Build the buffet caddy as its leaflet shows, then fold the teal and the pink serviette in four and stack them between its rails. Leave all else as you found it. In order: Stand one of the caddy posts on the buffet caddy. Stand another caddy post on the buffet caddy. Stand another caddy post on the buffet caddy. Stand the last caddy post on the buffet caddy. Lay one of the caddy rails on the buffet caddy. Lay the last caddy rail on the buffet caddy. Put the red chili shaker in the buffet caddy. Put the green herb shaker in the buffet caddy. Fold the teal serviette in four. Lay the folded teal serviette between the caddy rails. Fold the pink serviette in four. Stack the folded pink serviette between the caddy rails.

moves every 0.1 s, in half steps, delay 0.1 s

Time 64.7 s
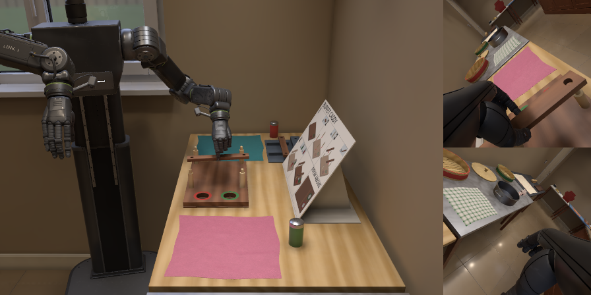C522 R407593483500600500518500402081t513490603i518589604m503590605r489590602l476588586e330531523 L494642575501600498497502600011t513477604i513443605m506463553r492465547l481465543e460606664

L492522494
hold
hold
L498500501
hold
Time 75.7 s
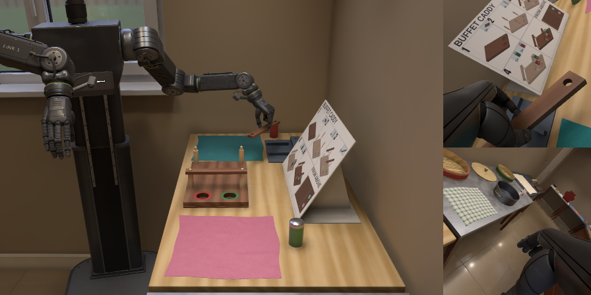C522 R407593483500600500518500402081t513490603i518589604m503590605r489590602l476588586e330531523 L538642647502600500423502563012t513479604i512445605m506463553r491465548l482465544e449601674

L365486429497578503500e439480524
L365488429497576503500
L369494434497572503500
L377498437498568504500
L389504442498562501500e471480515
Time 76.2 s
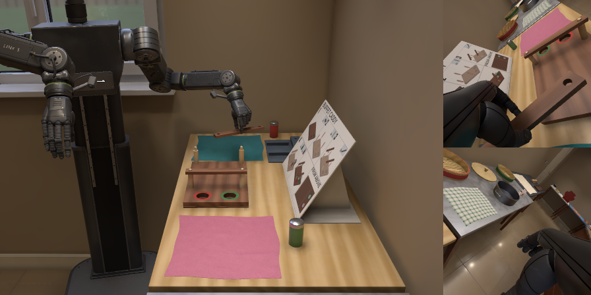C522 R407593483500600500518500402081t513490603i518589604m503590605r489590602l476588586e330531523 L512640632502600499464502593012t513479604i512445606m506463553r491465548l482465544e436598677

L403510449500556503500
L421520457498548501500
L439530469497540503500e498488507
L460534481497528503500e507488508
L479534491498516501500e512486508
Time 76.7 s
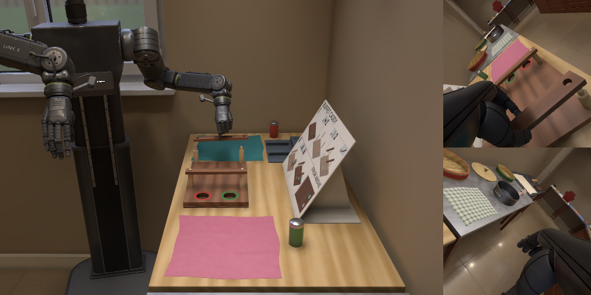C522 R407593483500600500518500402081t513490603i518589604m503590605r489590602l476588586e330531523 L495643623501600499498502600012t513479604i512445606m506463553r491465548l482465544e431596679

L490524498
L494512500500504500500
hold
hold
hold
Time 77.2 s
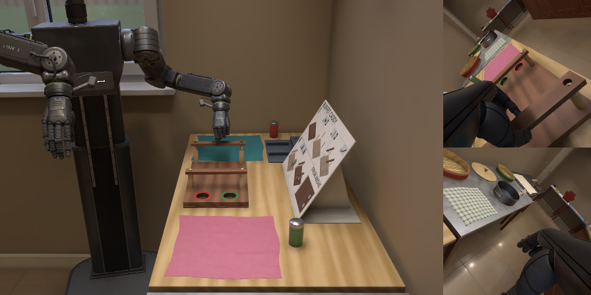C522 R407593483500600500518500402081t513490603i518589604m503590605r489590602l476588586e330531523 L494647622500600498503502600012t513479604i512445605m506463553r491465548l482465544e433594680

hold
L499502498
L499506498
L499508498
L499508498
hold
L497504500
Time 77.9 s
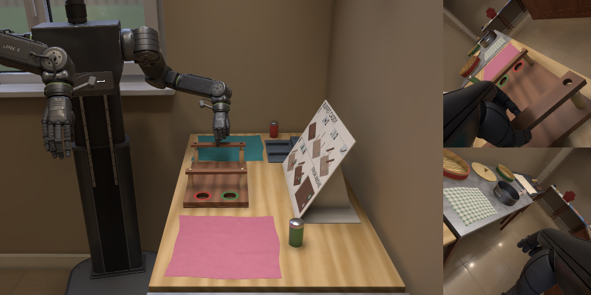C522 R407593483500600500518500402081t513490603i518589604m503590605r489590602l476588586e330531523 L494648622500600498504502600012t513479604i512445606m506463553r491465548l482465544e433595680

L498506501
L497510503
L497512503
L497512503
L498514501
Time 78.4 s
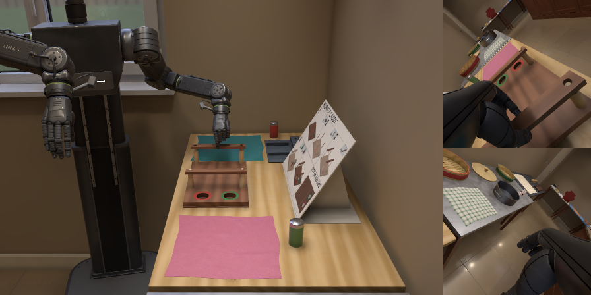C522 R407593483500600500518500402081t513490603i518589604m503590605r489590602l476588586e330531523 L494650622500600498503502600012t513479604i512445606m506463553r491465548l482465544e433595680

L498514501
L498514501
L498512501
hold
L498498501
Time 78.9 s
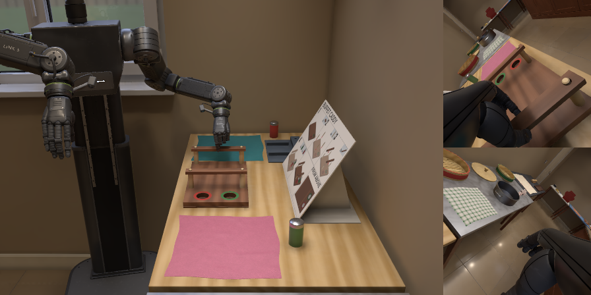C522 R407593483500600500518500402081t513490603i518589604m503590605r489590602l476588586e330531523 L494653622500600498504502600012t513478604i512445605m506463553r491465548l482465544e433596679

hold
hold
hold
hold
hold
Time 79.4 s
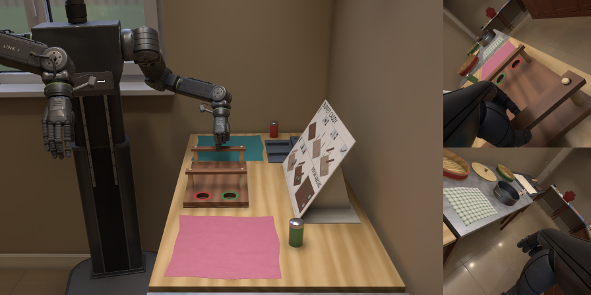C522 R407593483500600500518500402081t513490603i518589604m503590605r489590602l476588586e330531523 L494653622500600498503502600012t513478604i512445606m506463553r491465548l482465544e433596679

Lt501492498i501508498
Lt500499500i500501500
Lt500501500i500499500
Lt500502500i500498500
Lt500502500i500498500
Lt500502500i500498500
Lt500506500i500493500m500501503r500500502l500500501
Lt500504500m500501506r500501503
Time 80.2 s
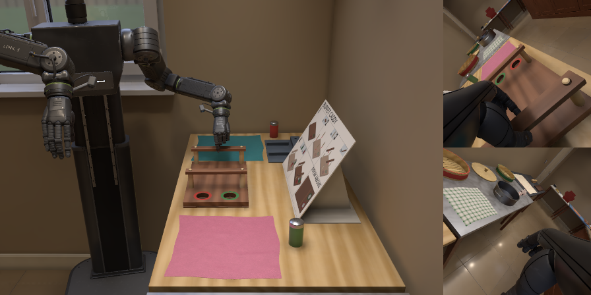C522 R407593483500600500518500402081t513490603i518589604m503590605r489590602l476588586e330531523 L494653622500600498503502600016t512481604i512442606m506463553r491465548l482465544e433596679

Li500496499m500501506l500502505
Lm500500505r500501505
Lm500500504l500500503
Ll501500501
L497492503r500500502l501500501
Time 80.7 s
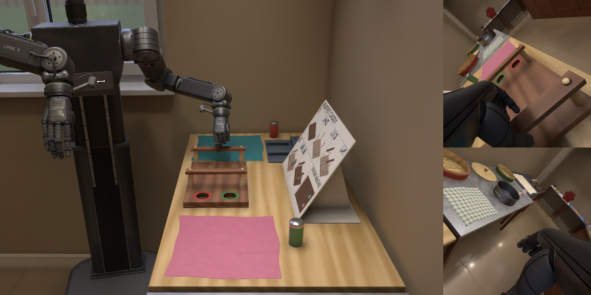C522 R407593483500600500518500402081t513490603i518589604m503590605r489590602l476588586e330531523 L494653622500600498503502600022t512485604i512437605m506464561r491467553l482467548e433596679

L497476503
L502458509500492500500t500505500i500494500l500500501
L511442519500478500500t500511500i500489500
L527440540500462500500t500511500i500489500
L545448564500446500500
